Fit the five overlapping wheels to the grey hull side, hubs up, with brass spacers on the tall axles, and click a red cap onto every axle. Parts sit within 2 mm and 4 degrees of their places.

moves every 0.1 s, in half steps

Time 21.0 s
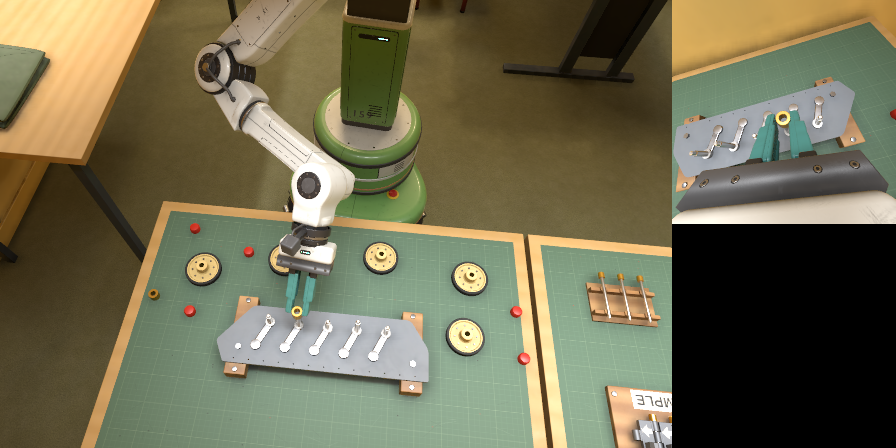C558 R486708331484567427402500521019e447669443

hold
R500502500
R500506500
R500510500
R501510502
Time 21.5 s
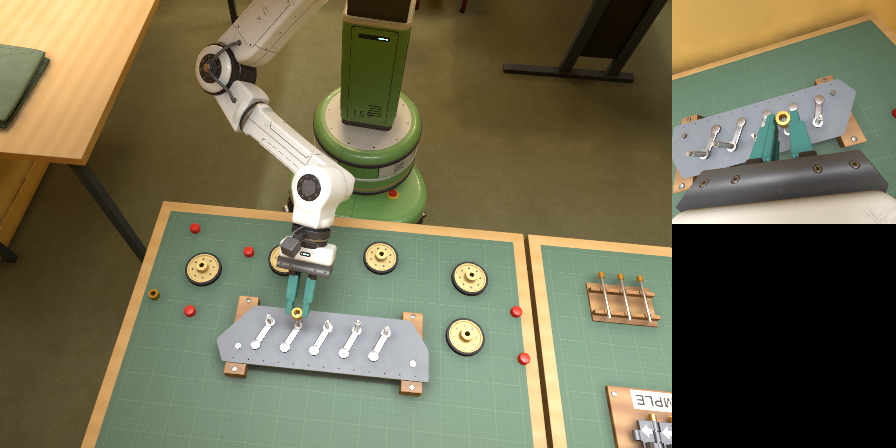C558 R486709331484567427402500521019e447669443

R501510502
R500510500
R500510500
R500510500
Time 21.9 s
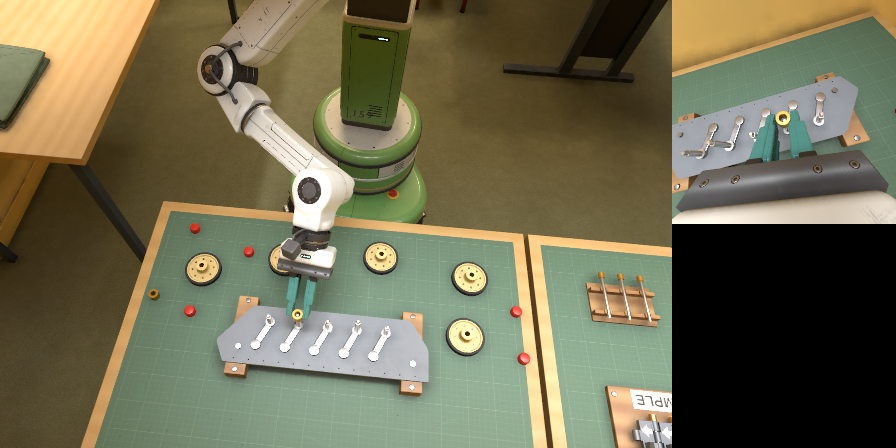C558 R486711331484567427402500521019e448670443

R500510500
R500514500
R500518500
R501498502
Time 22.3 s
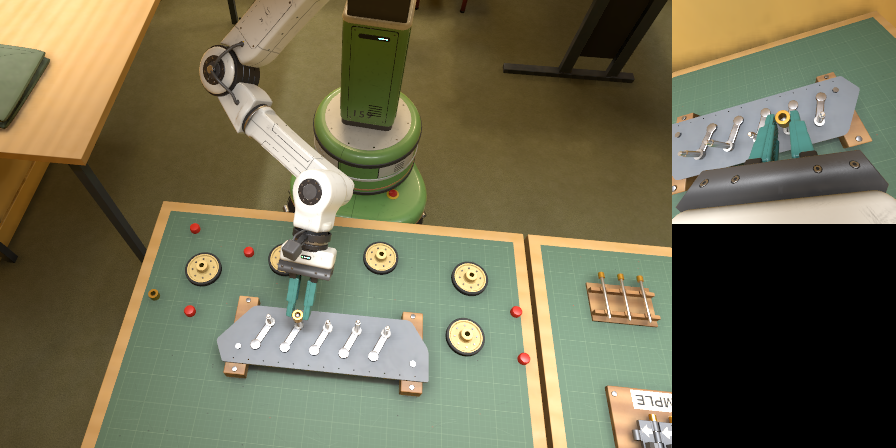C558 R486712331484566426402500521020e448671444

hold
hold
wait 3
R500500500
R500502500
